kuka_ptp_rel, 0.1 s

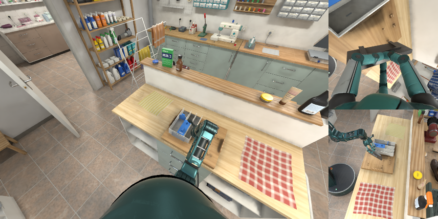R joints 33 19 99 20 -103 59, 500 -274 176, 35 -52 -78, -16 -85 50, 7, tips 0 -7 146, 4 2 151, -21 12 152. Torso joints 836. Base. Camera 109 -2 869, 66 -2 -75, -3 -100 0

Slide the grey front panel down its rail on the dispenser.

PTP_REL {A1 -2.54, A2 0.20, A3 0.10, A4 -1.62, A5 1.04, A6 5.87}
GRIP(24.6)
